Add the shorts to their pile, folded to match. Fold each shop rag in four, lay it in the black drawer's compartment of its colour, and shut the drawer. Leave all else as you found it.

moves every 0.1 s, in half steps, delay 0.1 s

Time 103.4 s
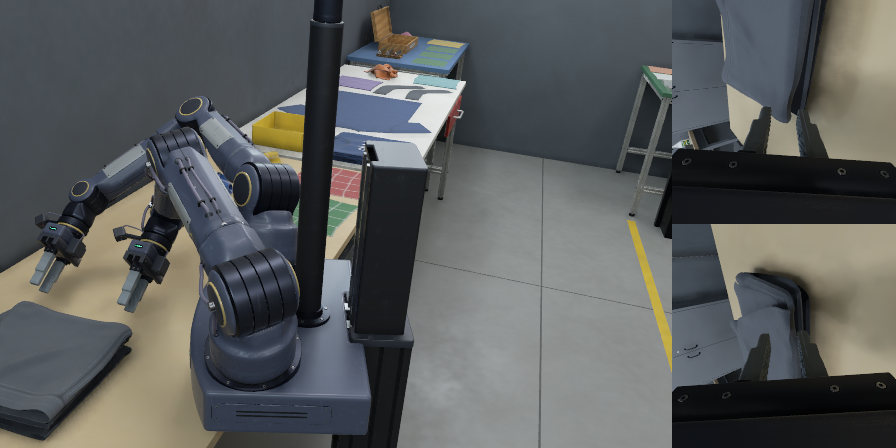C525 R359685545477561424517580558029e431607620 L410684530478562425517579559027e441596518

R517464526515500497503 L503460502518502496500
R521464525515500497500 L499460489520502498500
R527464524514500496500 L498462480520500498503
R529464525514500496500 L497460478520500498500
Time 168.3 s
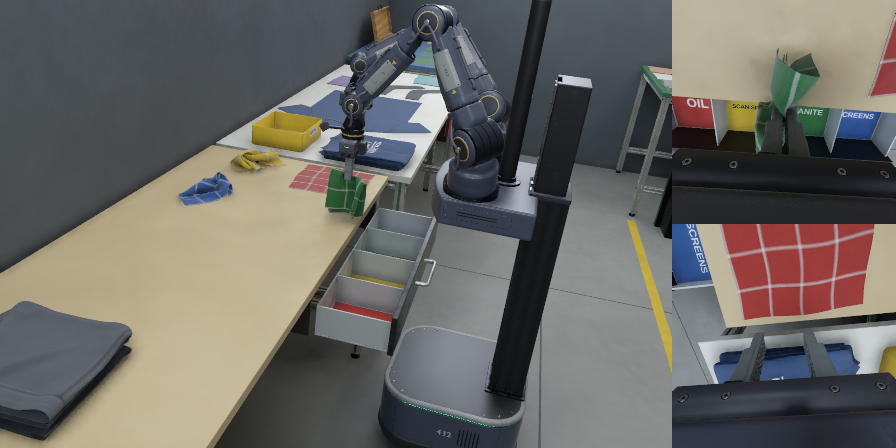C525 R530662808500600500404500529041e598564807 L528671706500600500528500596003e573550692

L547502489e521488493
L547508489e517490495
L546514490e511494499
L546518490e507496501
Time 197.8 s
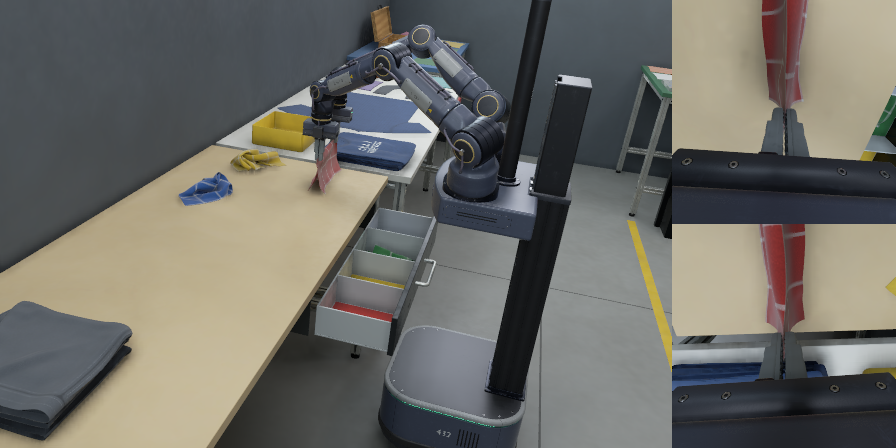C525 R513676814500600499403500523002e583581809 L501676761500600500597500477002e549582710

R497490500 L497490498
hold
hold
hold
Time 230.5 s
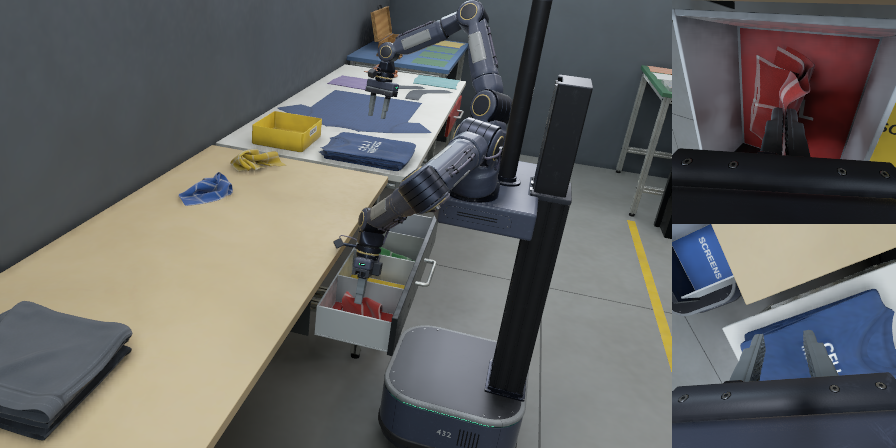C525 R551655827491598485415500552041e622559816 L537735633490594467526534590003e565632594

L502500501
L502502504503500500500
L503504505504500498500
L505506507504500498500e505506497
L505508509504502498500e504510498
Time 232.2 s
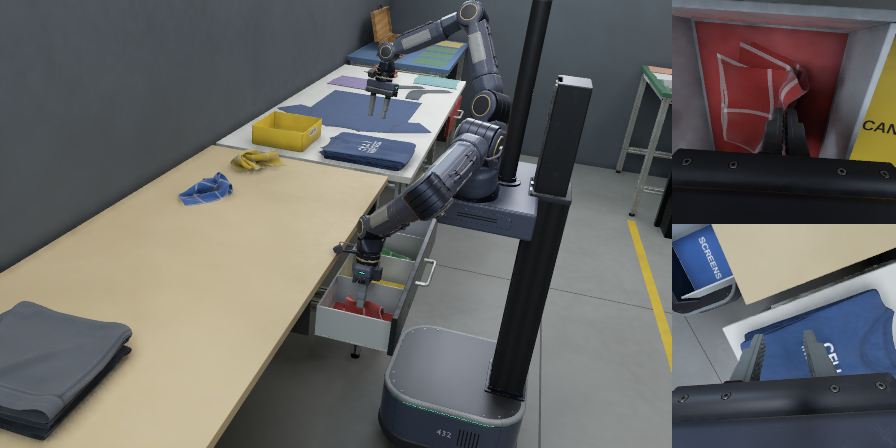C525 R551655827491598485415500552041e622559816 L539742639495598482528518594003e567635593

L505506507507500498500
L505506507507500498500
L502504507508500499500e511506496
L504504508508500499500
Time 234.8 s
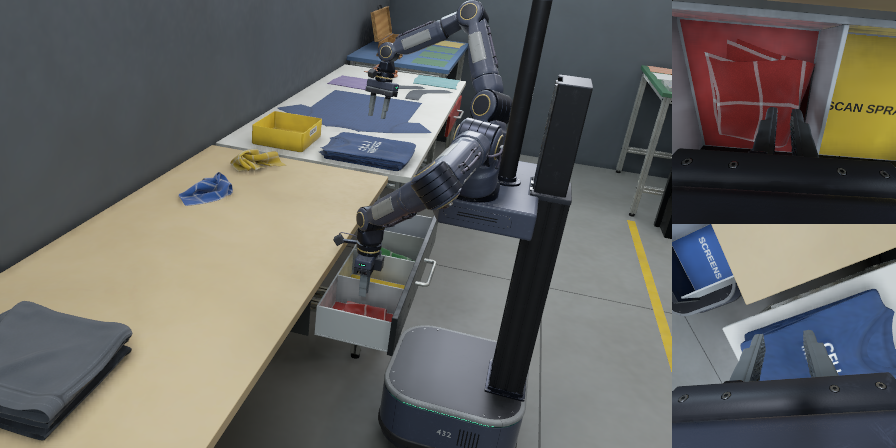C525 R551655827491598485415500552041e622559816 L541733643500600497529503596014e571626590

L501464486e515466494
L500464487502500501504e510462497
L500464487501500498500e511462496
L498462486501500498504e512464497
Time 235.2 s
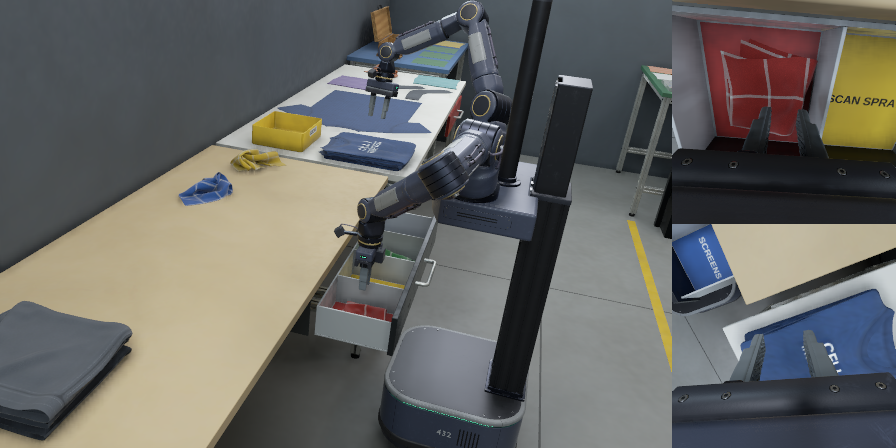C525 R551655827491598485415500552041e622559816 L541725640499600498529502596027e574619589

L498464486
L503464487500500500504
L500462487502500501500
L501464486503500500504
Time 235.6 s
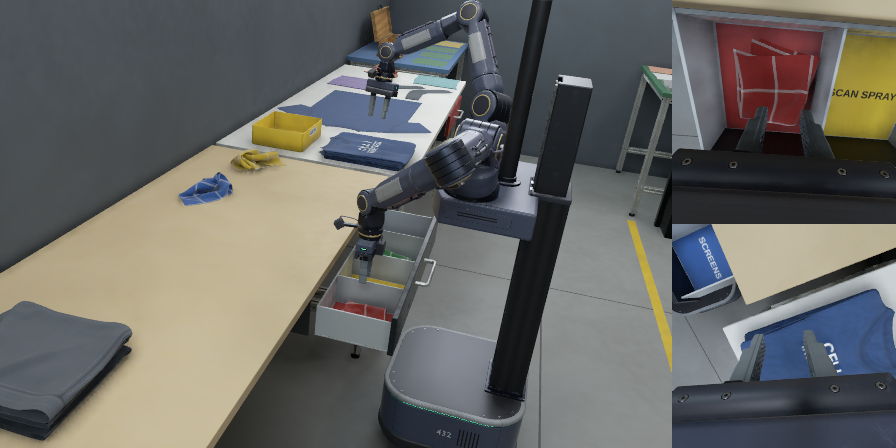C525 R551655827491598485415500552041e622559816 L540718637500600498529502596035e577611588

L500464487
L500464487501500498503e518470499
L501466488
L501470488
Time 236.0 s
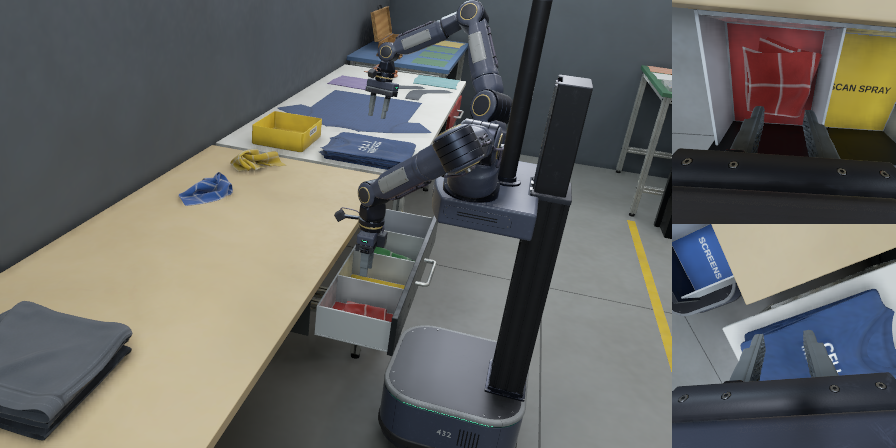C525 R551655827491598485415500552041e622559816 L540710635500600500529500596042e580603588

L501476493
L501482493
L501488496
L501494498502500501503
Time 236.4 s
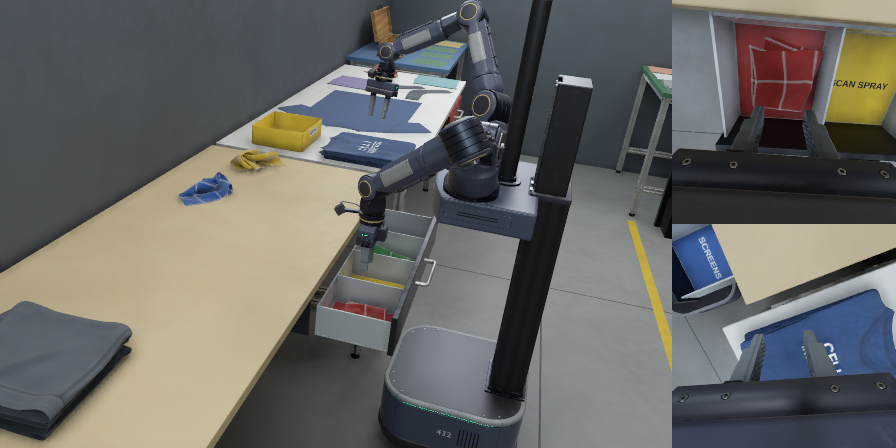C525 R551655827491598485415500552041e622559816 L540705633500600500529500596042e583598589

hold
hold
hold
hold
R497500498501506498500 L502494501
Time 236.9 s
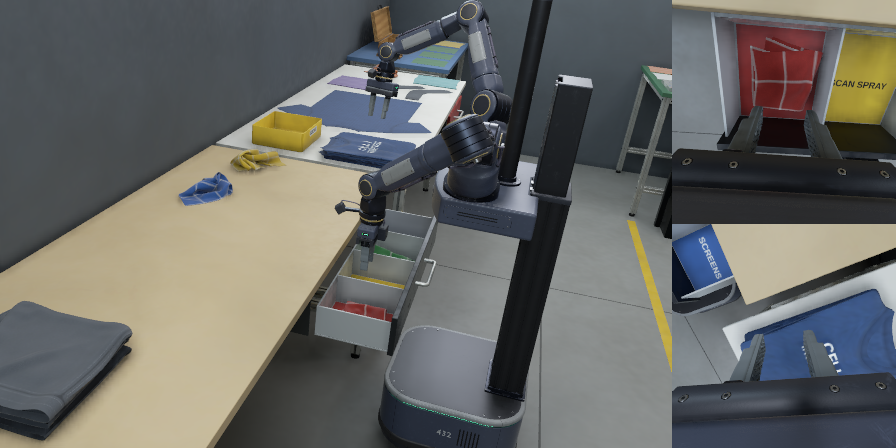C525 R551655827491598485415500552041e622559816 L540705633500600500529500596045e584598589

R491500493501514498500 L502488501
R481502488501520498500 L500484503
R478502485500524497500 L500480503500500500497
R476502486501526496500 L498478503500500500497
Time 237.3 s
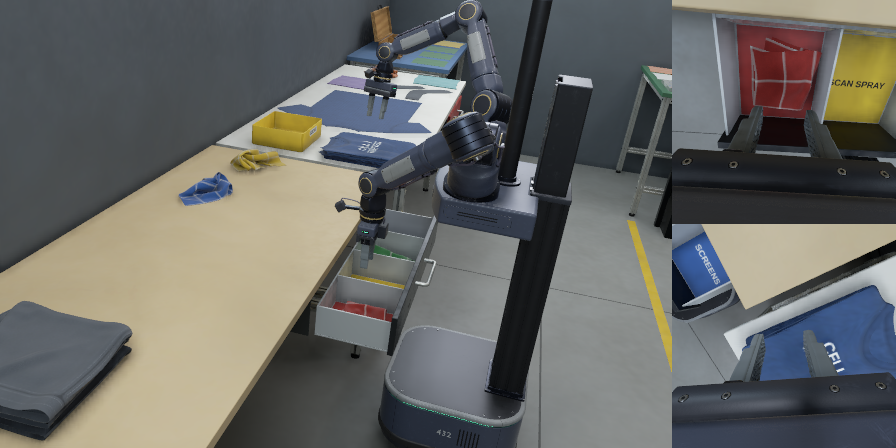C525 R549655826491599487419501559041e620559815 L540703633500600500529500596045e584596589

R474502485502530497500 L498476503
R474502482502530497500 L499476504e505488504
R475504483501528496500 L500476503
R475504483501528496500 L500476503
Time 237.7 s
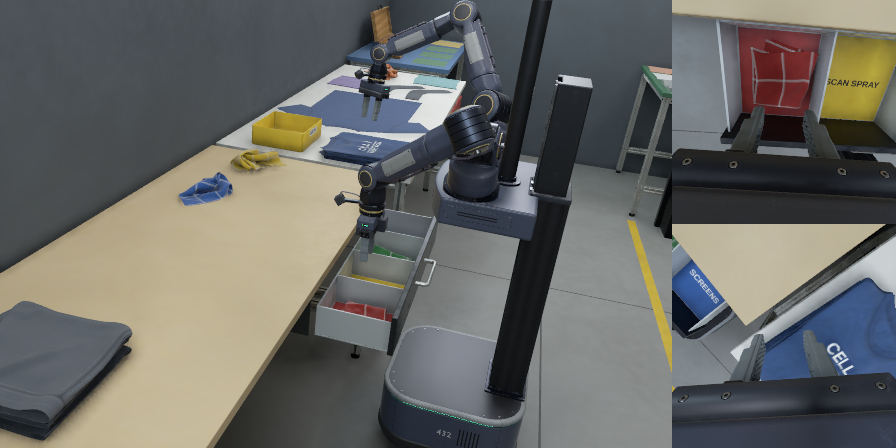C525 R542656822491599490435502576041e614560813 L539698634500600500529500596042e585592590

R474504485502530497500 L499476504
R474502482502530497500 L499476504
R474502482502530497500 L499476504
R474502482500528497500 L500476503500498500500
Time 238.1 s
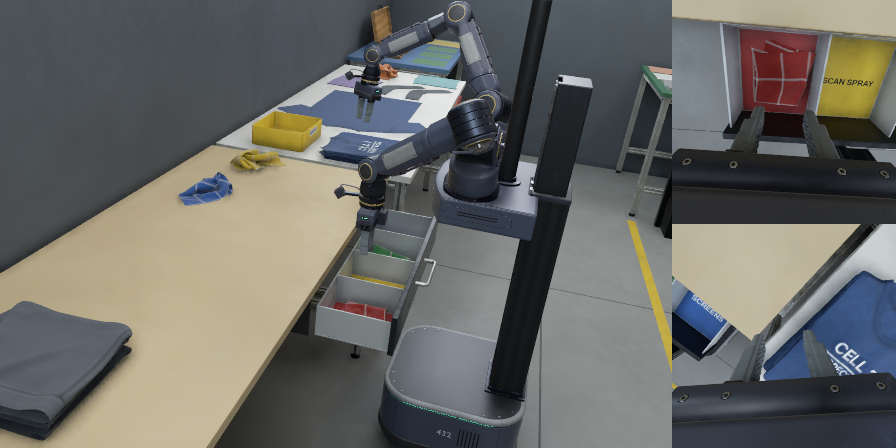C525 R537657819492599492450503586041e609560811 L539694635500600500529500596042e586589591

R474502485500528497500 L499476504
R475502483501528496500 L499476504
R475502483502530497500 L499476504
R475504483502528497500 L500478503
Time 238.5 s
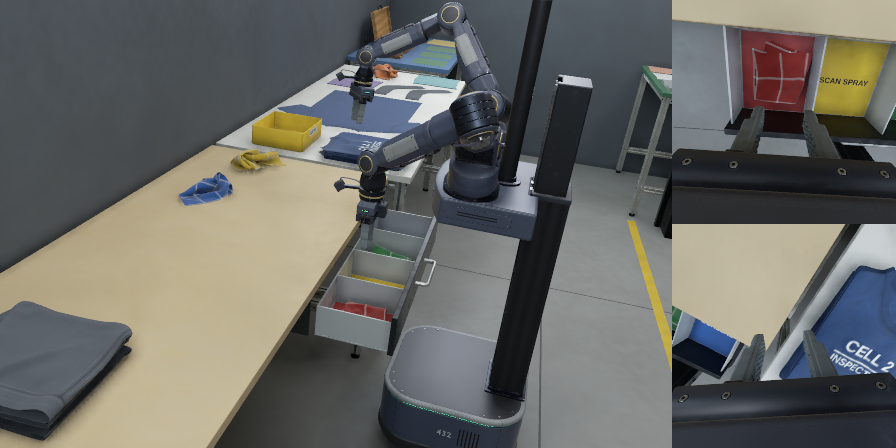C525 R532657815494600494469503595041e603561809 L538689635500600500528500596042e587585593

R474502485502528497500 L500478503
R475502483501528496500 L499476504e506488505
R475502483501528496500 L499476504e505492504
R475504483502530497500 L500476503e506490505
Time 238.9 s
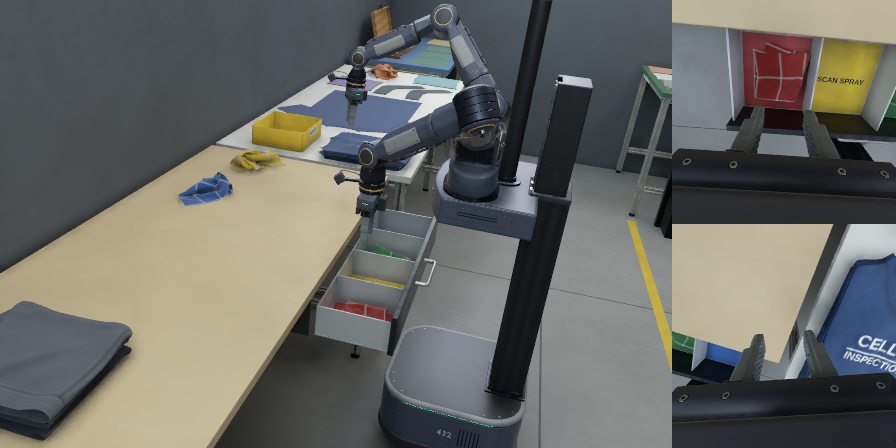C525 R526658812496600497489502599041e597563805 L538684636500600500528500596042e588582594

R474502482501530498500 L500476503
R477504484501528498500 L499476504
R477502484502528497500 L499476504500500500497
R477502484501526496500 L499478504
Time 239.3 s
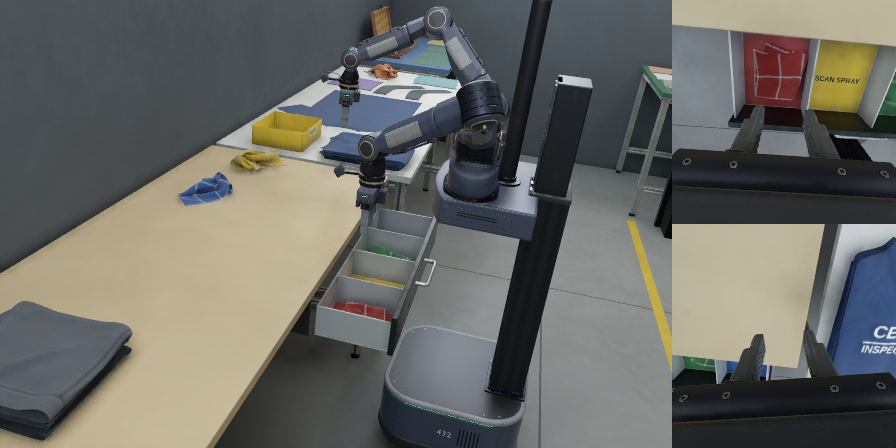C525 R520659808498600499512501599041e590565801 L537679637500600500528500596042e590579596

R478502485500524497500 L499480504
R485502490501520498500 L500484503
R489500491501514498500 L502486501500500500497
hold
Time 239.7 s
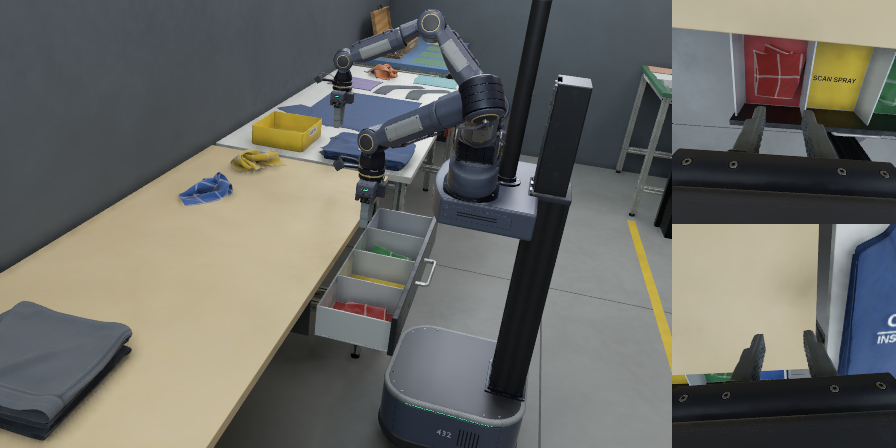C525 R515660805500600500528500596041e586567798 L537676638500600500528500596039e591576597

R500500500500502500500
R502500501
hold
L502498501
hold
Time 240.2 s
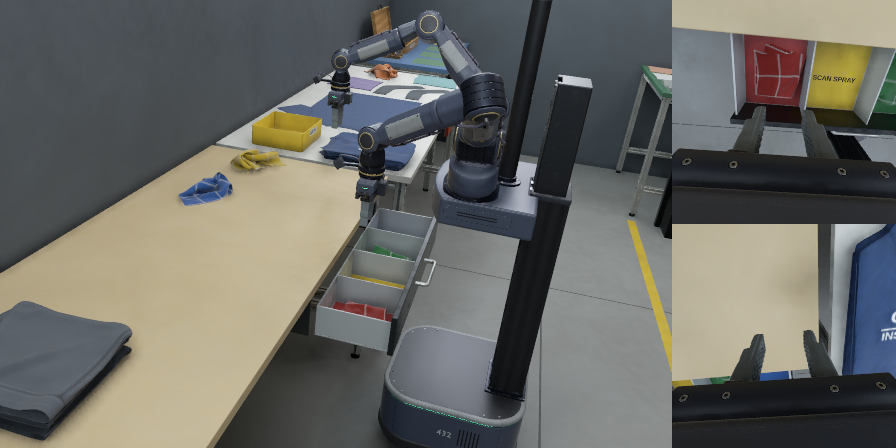C525 R515660805500600500530500595041e585568798 L537675637500600500528500596039e591576597

hold
hold
hold
R505498504
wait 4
L497500500499500502500
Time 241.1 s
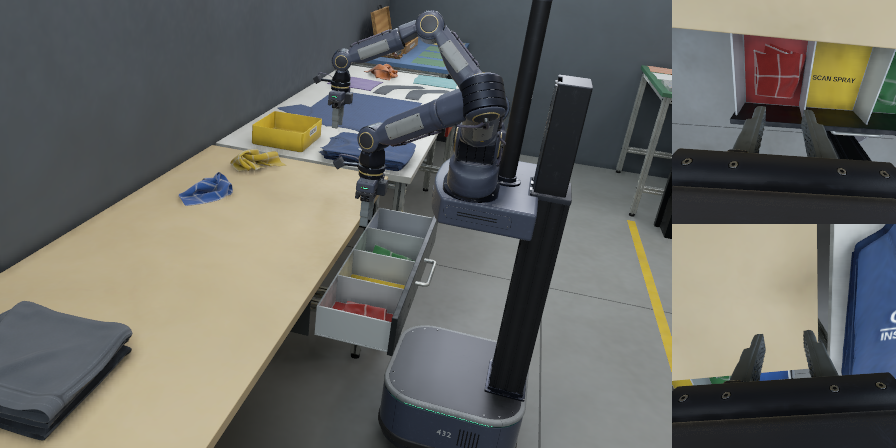C525 R515660805500600500530500595041e585567798 L537675637500600500528500596039e591576597

L486500502498498506500
L469502504499496512500
L452504506501494518500
L433504508504492524500e476504504
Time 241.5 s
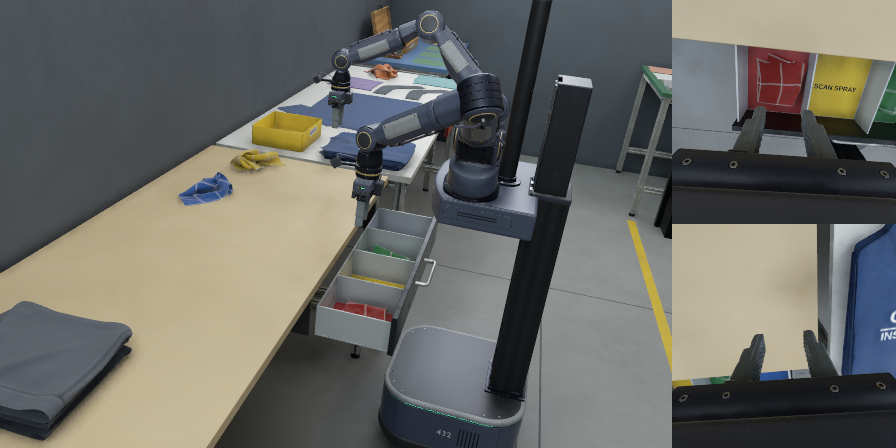C525 R515660805500600500530500595041e585567798 L532676638495600499526502596039e589577597

L417502511505490529500e468504508
L403498520506490535500e461506510
L390494530509492540500e454508512
L382488539513494541500e451508517
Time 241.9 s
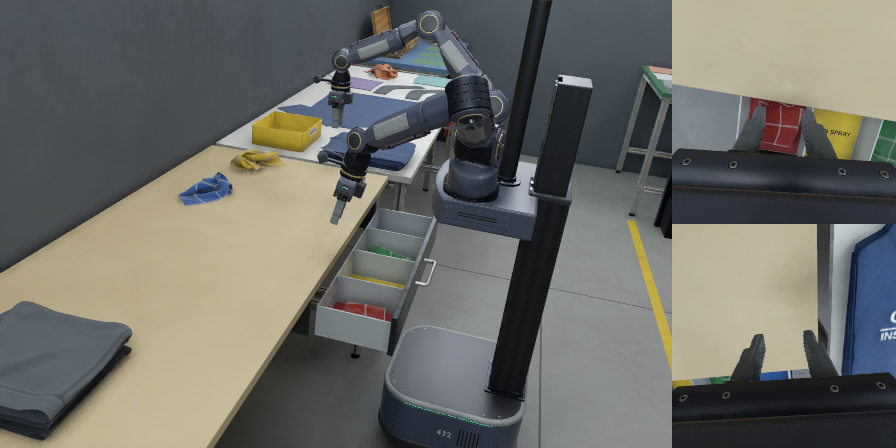C525 R515660805500600500530500595041e585567798 L513676641473596502519503598039e583578598

L378480554519498543500e445508521
L377474571524502544500e441508527
L384466589529510544500e438506533
L397464607533516539500e436506539
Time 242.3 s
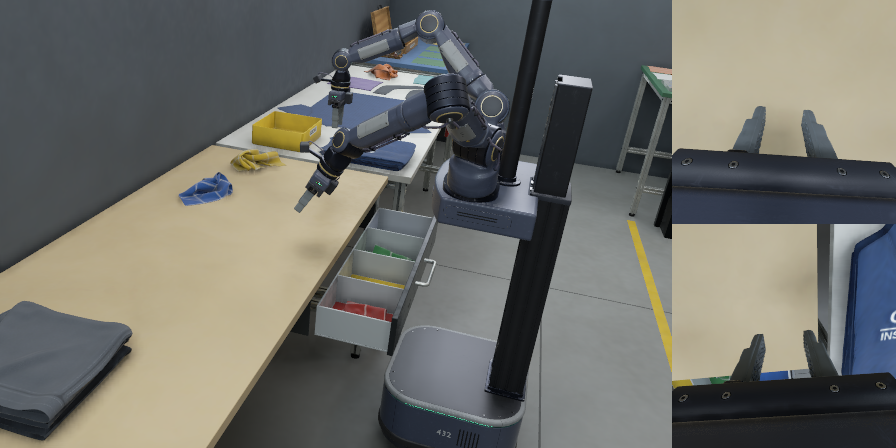C525 R515660805500600500530500595041e585567798 L485672655444581518520493598039e569580604

L414462625535524533500e432504548
L441468637537532521500e434502555
L464474645537536511500e435502563
L486484644534538499500e435504569
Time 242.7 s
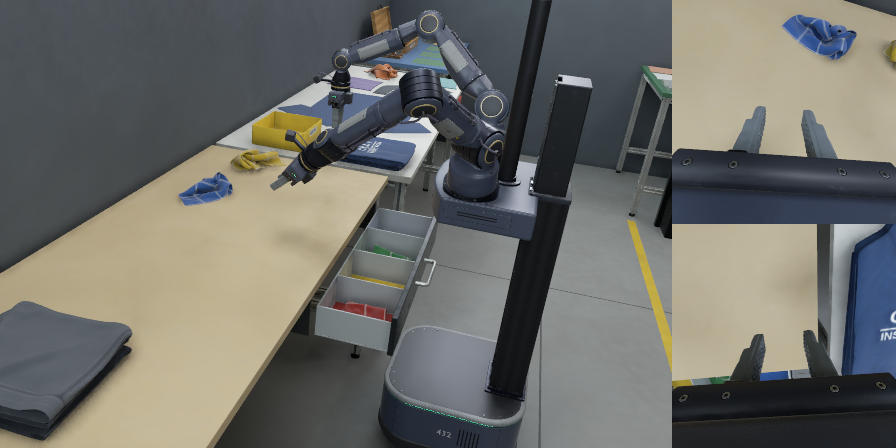C525 R515660805500600500530500595041e585567798 L472666679438564545539476589039e559580612

L505492632526536487500e440498575
L522506624517536475500e445494586
L530510610509532469500e450492593
L533516590500526467500e458490595
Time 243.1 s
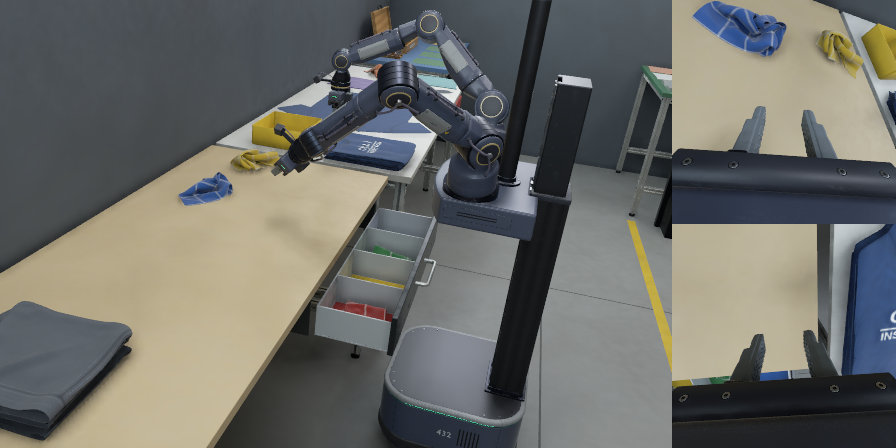C525 R515660805500600500530500595041e586567798 L473666705459561568555457571039e547580627

L536516577491522463500e467486599
R503500500 L536518564481518462500e475488603
L536514549474512465500e485486600
L533510536468508467500e492484598
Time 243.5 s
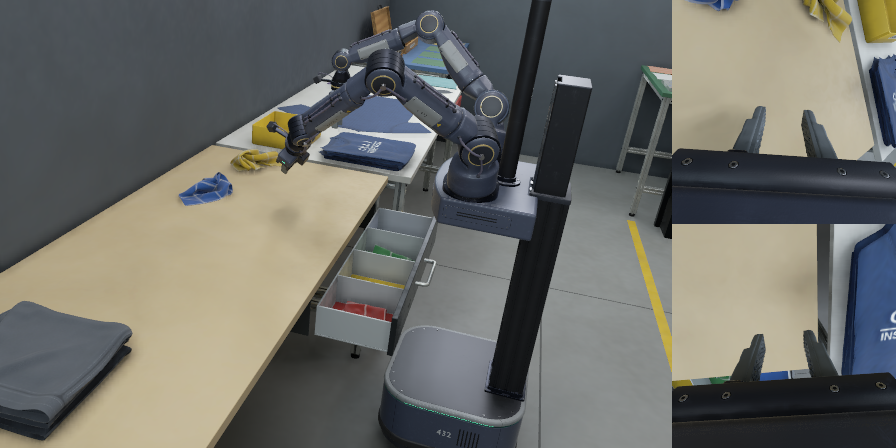C525 R515660805500600500530500595041e586567798 L481670721490575565553449568039e539576652

L528504522461504472500e498486596
L521500512459500478500
L515492504458494482500
L508482499456490488500
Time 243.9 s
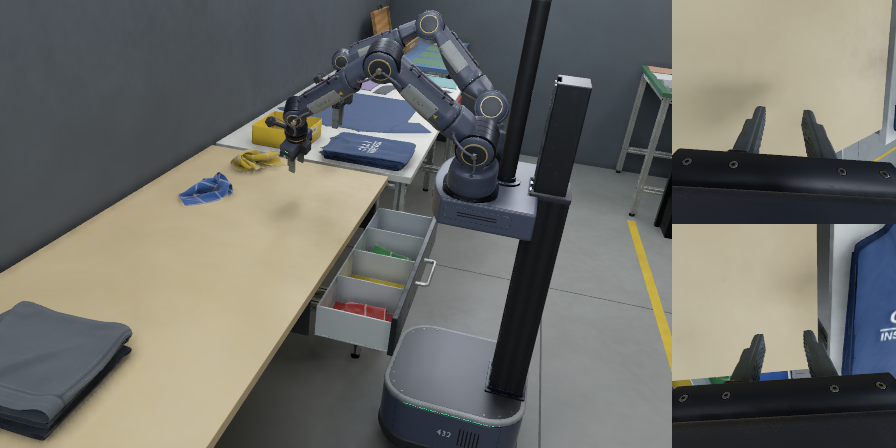C525 R515660805500600500530500595041e586567798 L485671725504591542545461581039e540573670

L502476497459488493500
L499472494463488499500e515492558
L498470493466488501500e514494550
L498470493471488505500e517494544
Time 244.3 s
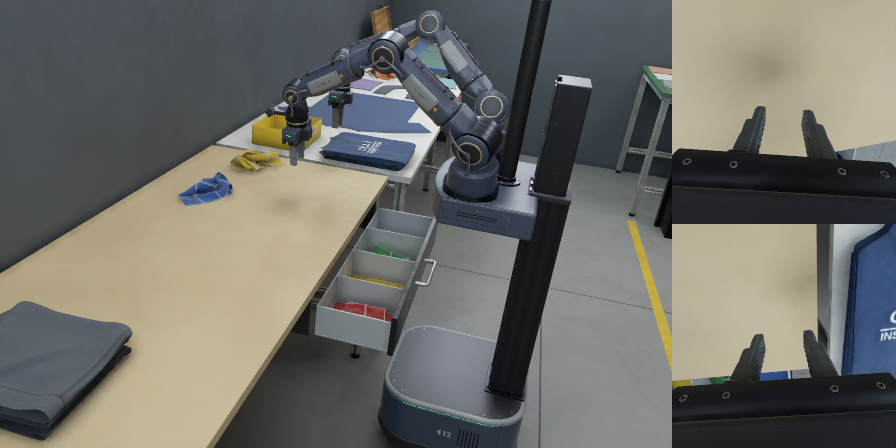C525 R515660805500600500530500595041e586567798 L485665724504599516537484592039e544570683

L498472496475490506500
L498476496481490505500
L498480496488492503500
L500488497493496502500
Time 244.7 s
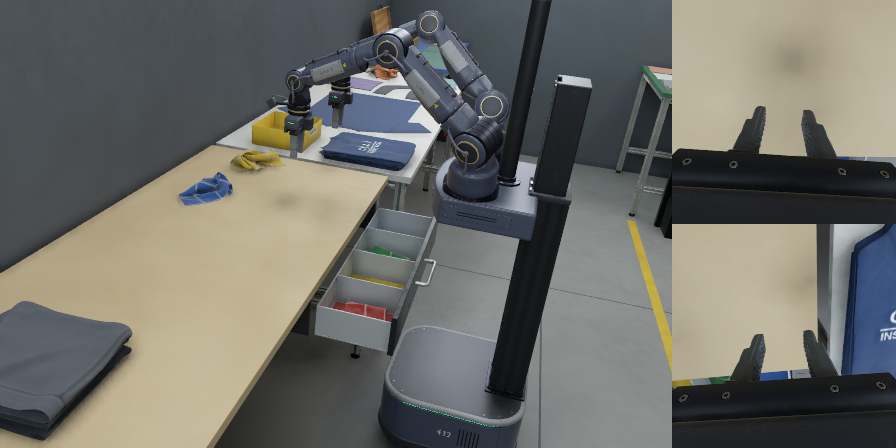C525 R515660805500600500530500595041e586567798 L484661723501600502531498595039e547569689

hold
hold
hold
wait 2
B506502500
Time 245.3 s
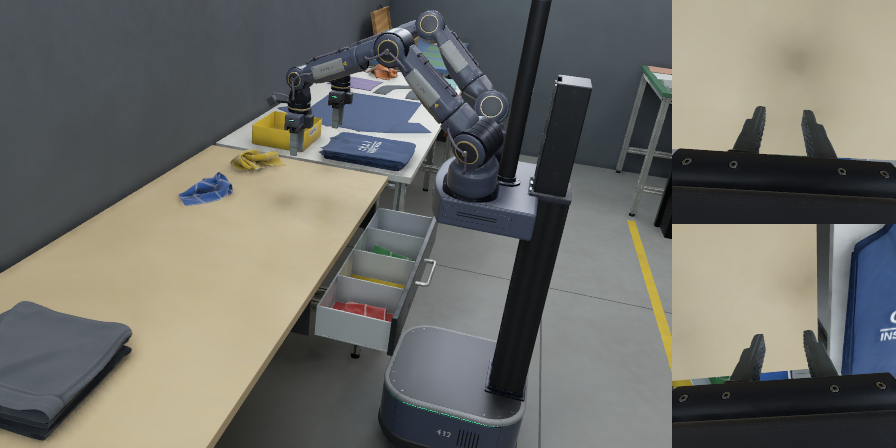C525 R515660805500600500530500595041e586567798 L484660723500600500530500595039e548569690

B517506500
B531511501
B543515502
B552518502
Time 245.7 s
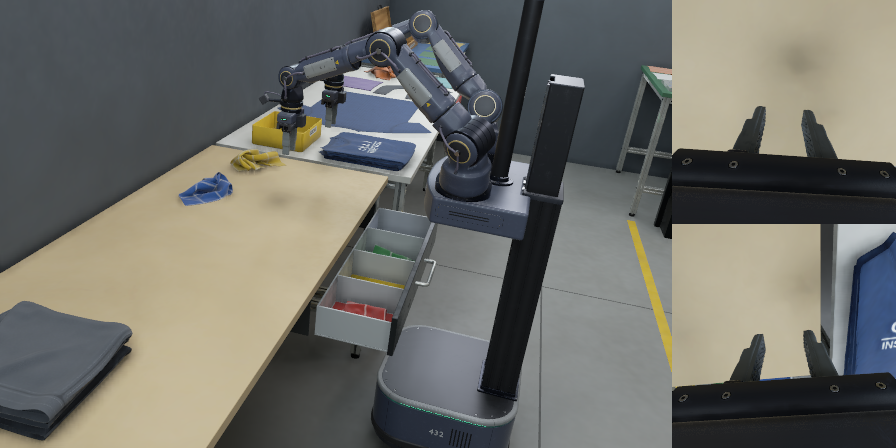C525 R506660805500600500530500595041e579568798 L475660723500600500530500595039e541569690

B557520501
B560521501
B558520502
B553518502
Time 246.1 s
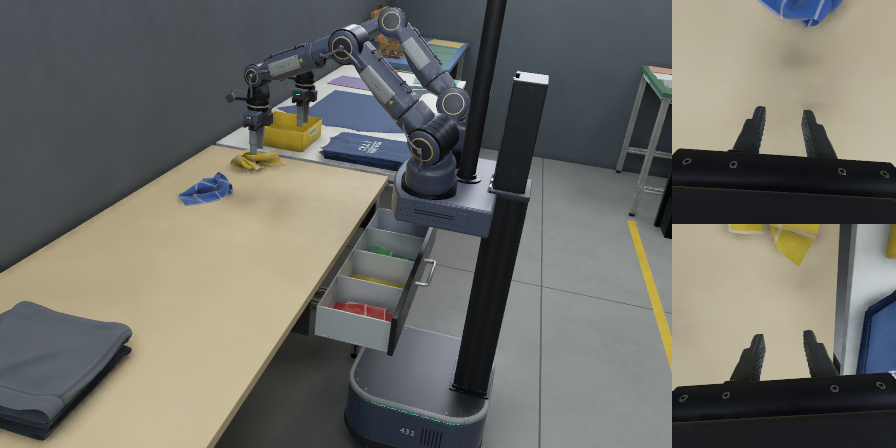C525 R480660803500600500529500596041e555567797 L450660721500600500529500596039e517569689

B544515501
B534512501
B521508501
hold
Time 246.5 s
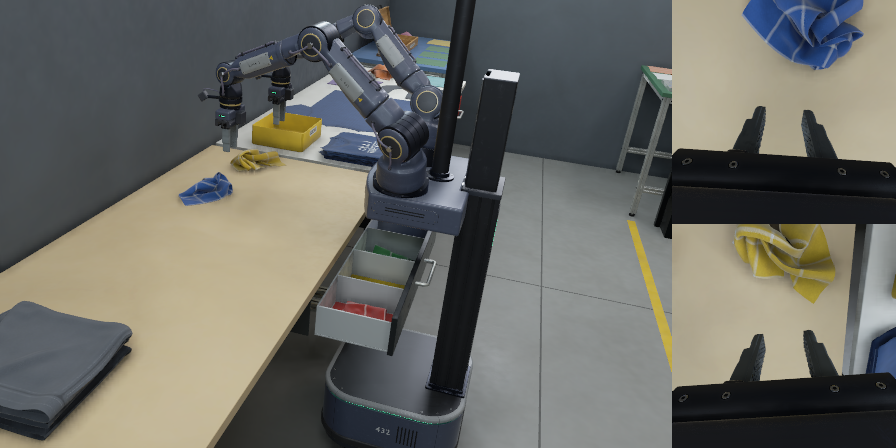C525 R462660802500600500529500596041e535567796 L432660720500600500529500596039e498568687

hold
hold
hold
hold
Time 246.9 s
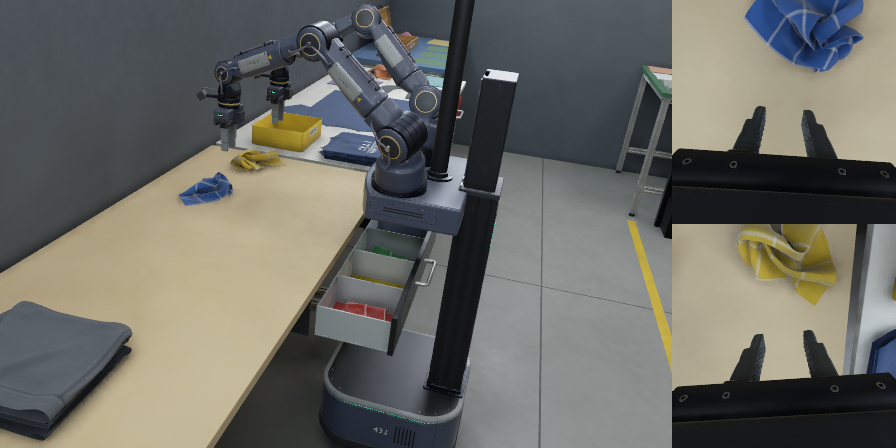C525 R462660802500600500529500596041e533567795 L432659720500600500529500596039e496568687

hold
hold
hold
hold
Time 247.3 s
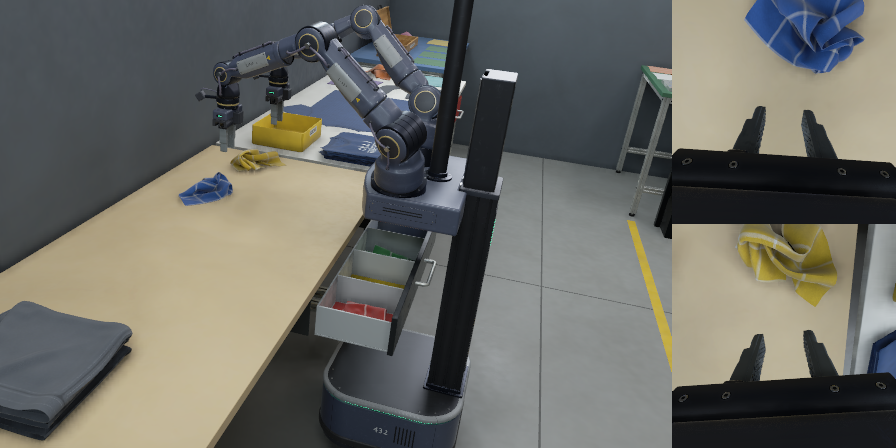C525 R461660802500600500529500596041e532567795 L431660719500600500529500596039e496569687

hold
B500500499
hold
B500499498
B500499496
B501499494
